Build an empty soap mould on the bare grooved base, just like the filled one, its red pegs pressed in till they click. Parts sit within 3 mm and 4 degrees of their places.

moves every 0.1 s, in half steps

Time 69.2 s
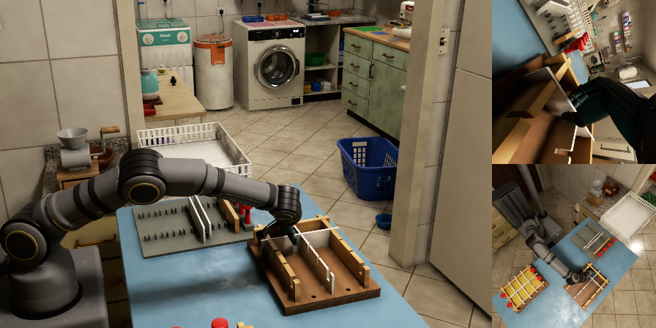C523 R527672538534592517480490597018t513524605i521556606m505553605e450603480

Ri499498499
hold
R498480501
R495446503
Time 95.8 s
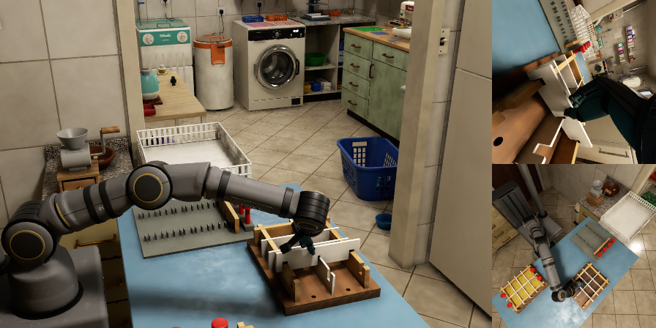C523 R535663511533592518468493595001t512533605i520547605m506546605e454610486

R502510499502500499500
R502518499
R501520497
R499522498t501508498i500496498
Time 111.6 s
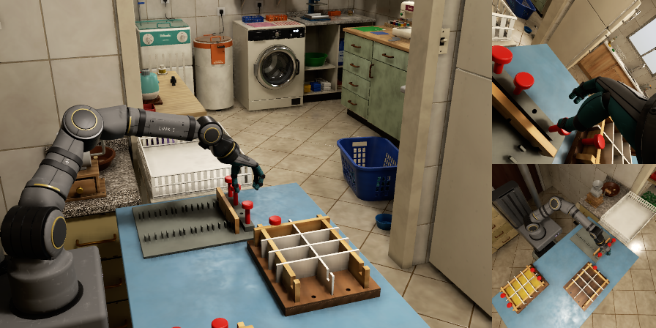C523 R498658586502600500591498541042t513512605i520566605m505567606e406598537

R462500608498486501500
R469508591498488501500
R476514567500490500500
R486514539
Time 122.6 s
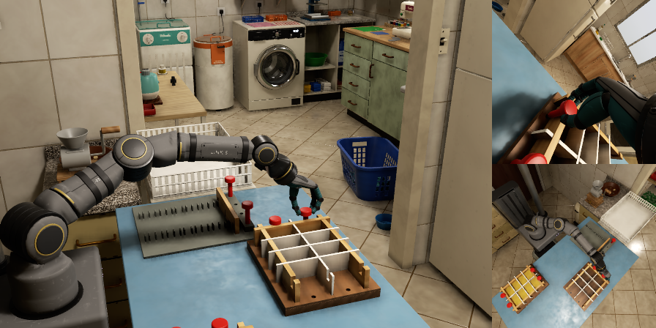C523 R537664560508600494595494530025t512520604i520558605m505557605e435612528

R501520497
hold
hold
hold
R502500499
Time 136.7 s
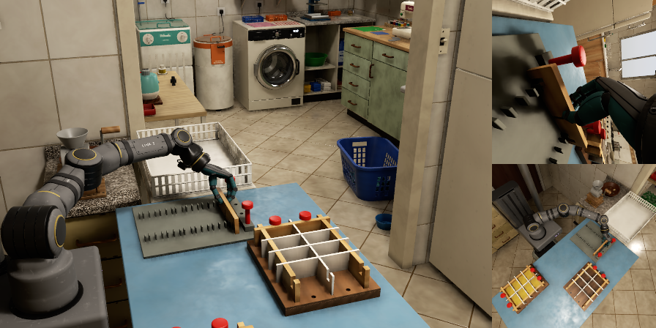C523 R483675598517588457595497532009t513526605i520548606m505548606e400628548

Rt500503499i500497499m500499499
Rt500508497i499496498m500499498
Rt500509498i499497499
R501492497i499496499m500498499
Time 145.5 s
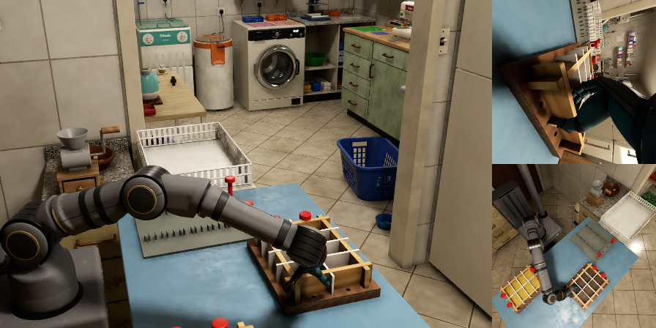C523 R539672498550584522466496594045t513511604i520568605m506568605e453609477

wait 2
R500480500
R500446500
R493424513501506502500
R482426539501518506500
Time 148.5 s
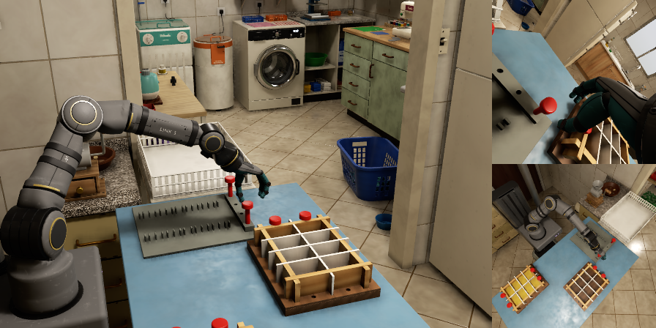C523 R501658572504600498592497539045t512511604i520568605m506568605e407591531

R485516532504522507500
R494512514
hold
hold
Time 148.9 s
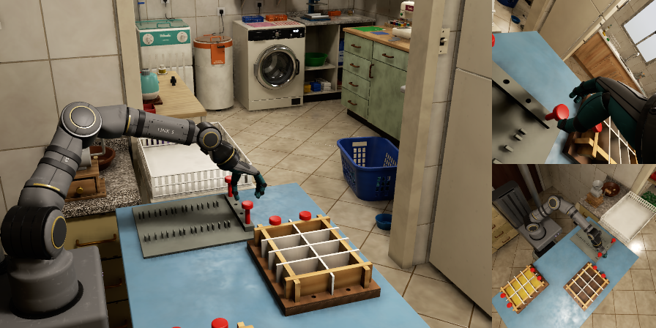C523 R499661576501600499596499530045t512511604i520568605m506568605e405595535

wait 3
R503500496
hold
hold
R501498497
hold
hold
R503512496502500504500
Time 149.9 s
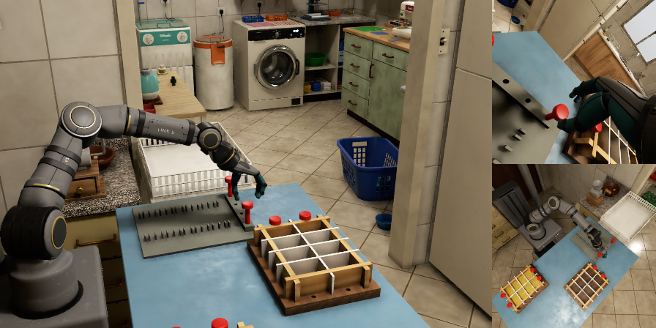C523 R499661576501600499596499530045t512511604i520568605m506568605e405595535

R503524496503500505500
R502532495
R501528497
R501518497
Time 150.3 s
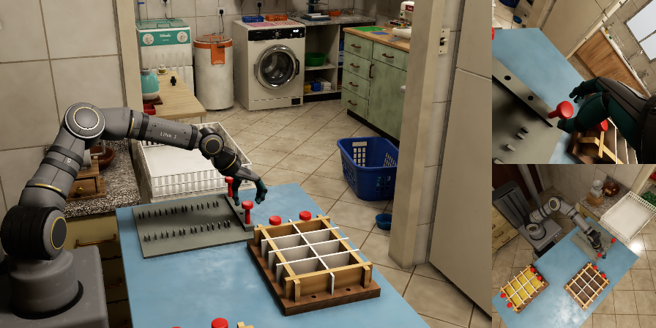C523 R499665576499600500595501530045t512511604i520568605m506568605e407596535

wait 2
R501500497
hold
Rt500504500i500497500m500497500
Rt500506500i500495500m500495500
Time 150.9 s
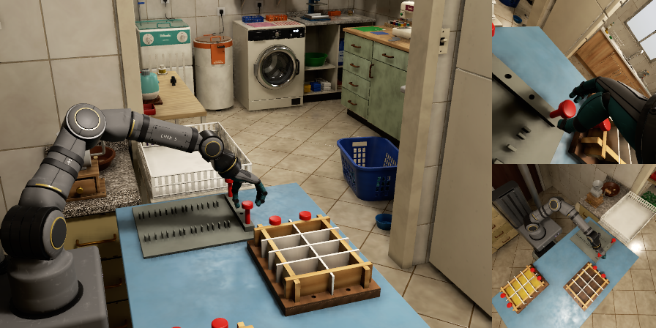C523 R499666576499600500595501530044t512511604i520568605m506567605e407596535

Rt500506500i500495500m500495500
Rt500505500i500495500m500495500
Rt500504500i500495500m500495500
Rt500504500i500495500m500495500
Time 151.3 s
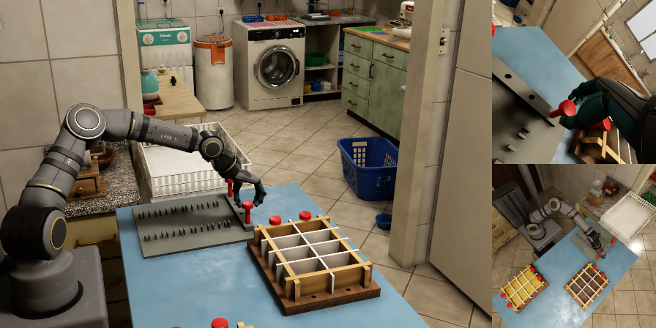C523 R499666576499600500595501530031t513517604i520562605m506561605e407596535

Rt500504500i500495500m500495500
Rt500499500i500495500m500495500
Rt500503499i499499499m500499499
Rt501509498i499498499m500498499
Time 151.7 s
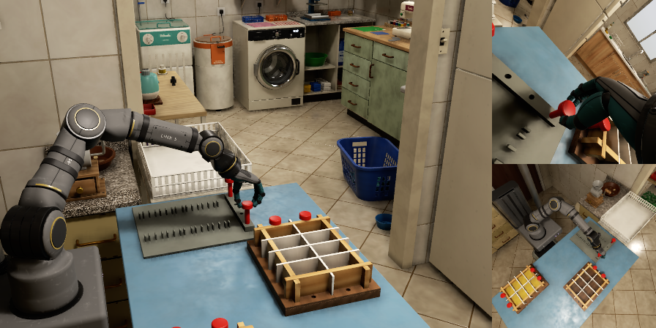C523 R499666576499600500595501530028t512517605i520558605m506557605e407596535

Rt501516497i499496499m500496498
hold
R501496497t501513497i499493499m499494498
R501484497i499492498m499493498
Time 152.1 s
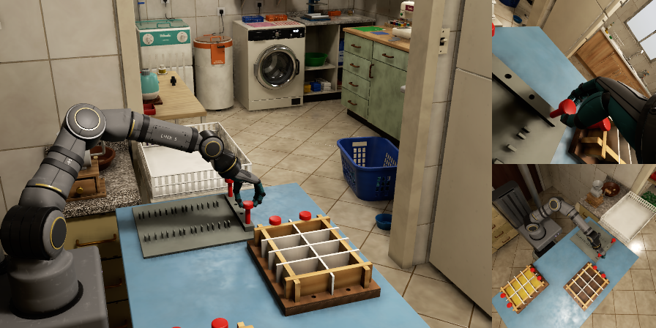C523 R499666576499600500595501530025t513521604i520559605m506558605e407596535

R501464497
R502436499
R503414496
R510402477
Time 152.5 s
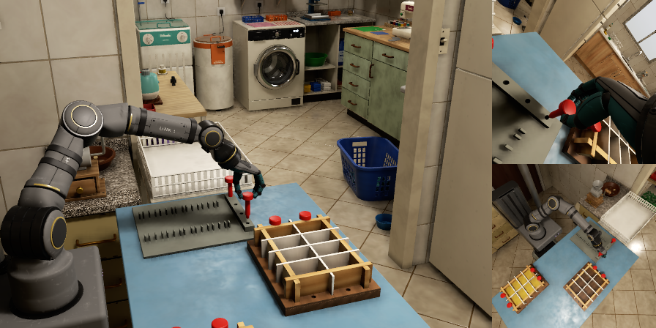C523 R500658576499600500596501530025t513520604i520559605m505557605e406593533

R520402451
R532422420
R542448399e518466457
R548474385e523470458
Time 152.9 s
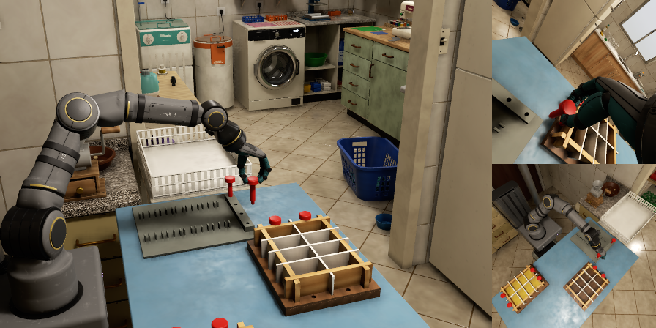C523 R504644565499600500595501530025t513520604i520559605m505557605e408587526

R551488381e528476458
R550496379e531476456
R549500377e535482455
R550500379e536486456
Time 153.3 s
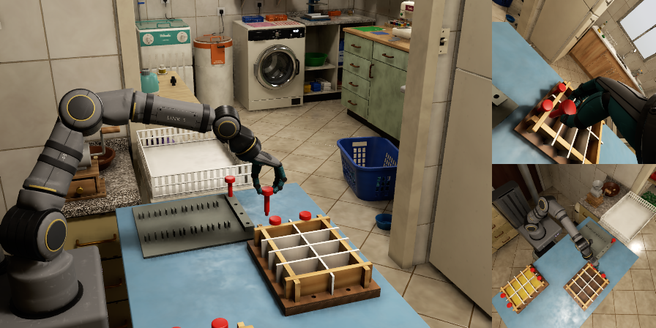C523 R513642545499600500595501530025t513520604i520559605m505557605e413583519

R549500377499502498500e539492457
R550498379e541496458
R550498379e544500459
R550498379e548506459
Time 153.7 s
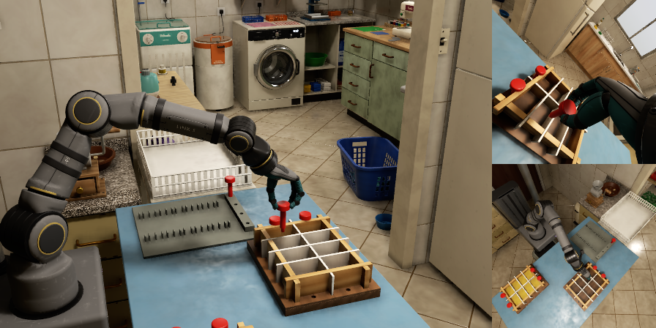C523 R522642524500600500596500529025t513520604i520559605m505557605e421582512

R548502380e551510460
R550502379501500497500e552516457
R548508380t500513497e554520456
R544528391e554526461
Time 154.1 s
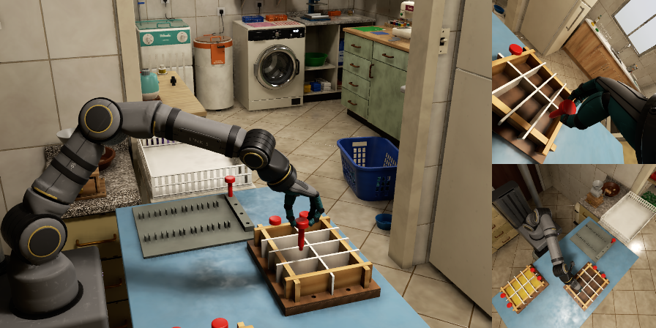C523 R531643504500600500596500529025t513520604i520559605m505557605e430584505

R536548409
R523562441
R511564469
R503544492
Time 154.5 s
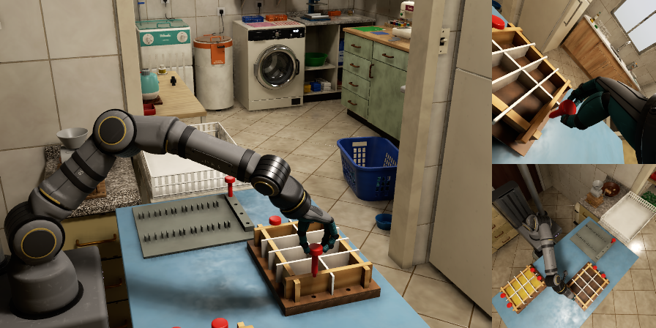C523 R536652492500600500596500529025t512520604i520558605m505557605e437588500

R499522498
hold
hold
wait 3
R501500502
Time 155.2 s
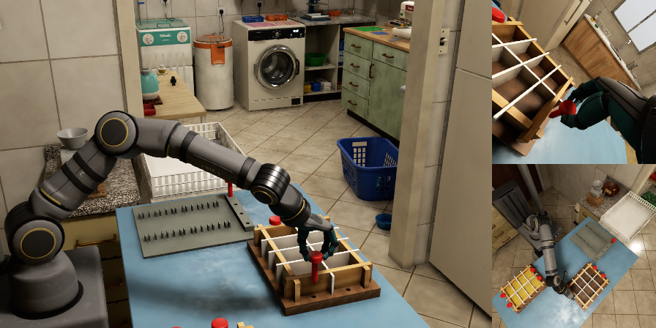C523 R535655492501600500596499529025t512520604i520558605m505557605e438589500

hold
hold
hold
hold
R497512499
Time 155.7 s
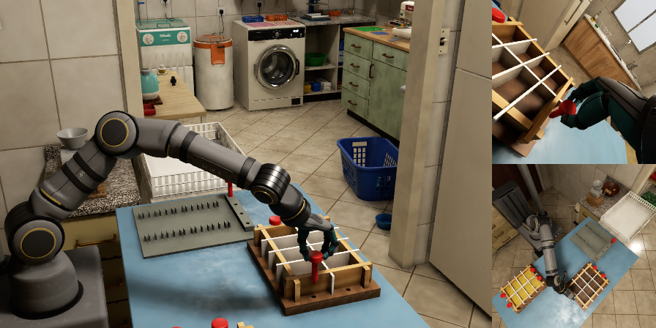C523 R536655492501600500596499529025t512520604i520558605m505557605e438589500

R497524499503500501500
R497536499
R499538498
R499532498
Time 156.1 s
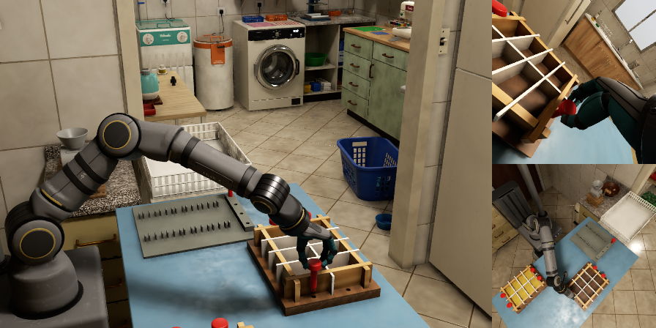C523 R535661492500600501596500529025t512520604i520558605m505557605e439590500

R499524498
R500518500
R500516500
R502516499
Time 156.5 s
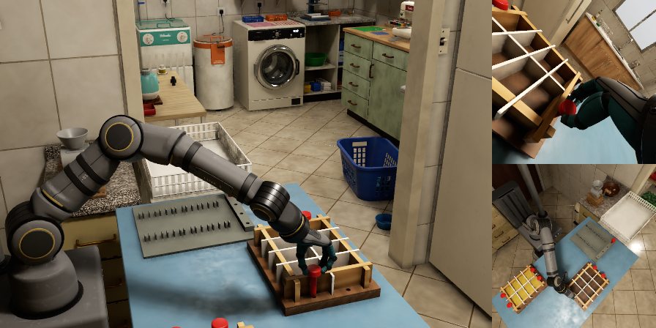C523 R535664492500600502596499529025t512520604i520558605m505557605e439591500

R501514497
R499512498
hold
hold
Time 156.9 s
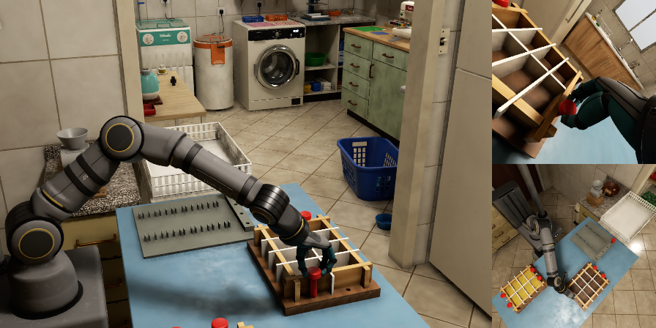C523 R535665492501600501596499529025t512520604i520558605m505557605e440591499

hold
R500502500t501510498i499495499m500496499
R500498500t500503500i500498500m500499500
R500490500t500499500i500501500m500501500
R500484500t500499500i500501500m500501500
R497476499t500499500i500502500m500502500
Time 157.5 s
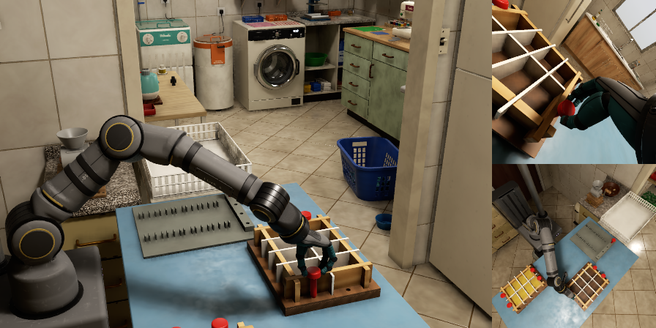C523 R535664492500600502596499529028t511518605i520560605m505559605e439591499

R490474498t500498500i500502500m500502500
R470480500t500495500i500506500m500506500
R454490499t501494500m500507500
R460504501
